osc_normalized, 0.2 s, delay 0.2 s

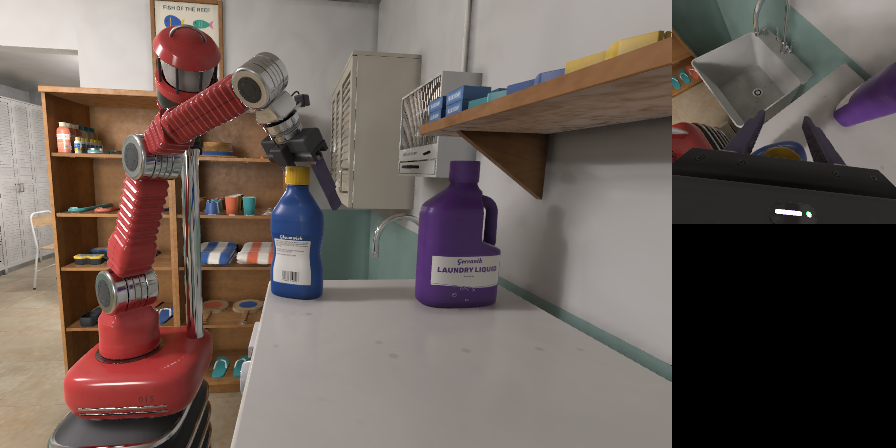R 283 524 1294, -41 43 -80, 73 69 0, 70. Camera 1076 467 1360, -98 11 -14, 11 99 3

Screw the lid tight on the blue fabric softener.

[-0.014, -0.016, -0.003, 0.001, -0.005, 0.087, -0.10]
